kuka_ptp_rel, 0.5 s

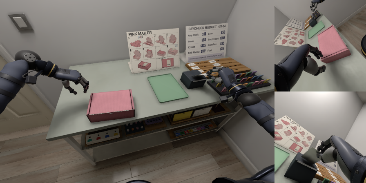R joints -22 63 21 99 33 7 31, 561 -525 951, 86 3 -52, 52 2 86, 0, tips 15 41 123, 23 52 124, 4 50 125, -10 41 57, -22 42 51. L joints 67 40 -51 78 100 -84 -52, 588 189 931, 1 -7 -100, -12 99 -7, 31, tips 15 -24 124, 24 -70 125, 6 -70 125, -10 -40 66, -21 -39 59. Torso joints 615. Base. Head -12 45. Camera 130 -17 1329, 70 -14 -70, -20 -98 0

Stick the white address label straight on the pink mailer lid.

R: PTP_REL {A1 10.45, A2 -18.42, A3 -2.83, A4 18.03, A5 -9.79, A6 -20.68, A7 -7.16}
R: SET_index({index_x 0.3, index_y -1.1, index_z 0.0})
R: SET_ring({ring_x -0.1, ring_y 1.1, ring_z -1.1})
